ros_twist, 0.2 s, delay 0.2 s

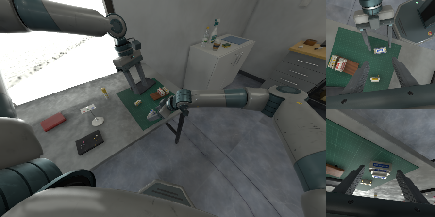R 528 169 40, 16 62 -77, -97 25 0, 87. L 543 233 217, -7 -25 -97, -97 25 0, 62. Camera 132 19 569, 64 15 -75, 23 -97 0

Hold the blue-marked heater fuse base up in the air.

right_twist: {linear: {x: -0.002, y: 0.000, z: -0.006}, angular: {x: 0.00, y: 0.00, z: 0.00}}
right_gripper: {position: 0.087}
left_twist: {linear: {x: 0.000, y: 0.000, z: 0.000}, angular: {x: 0.00, y: 0.00, z: 0.00}}
left_gripper: {position: 0.062}
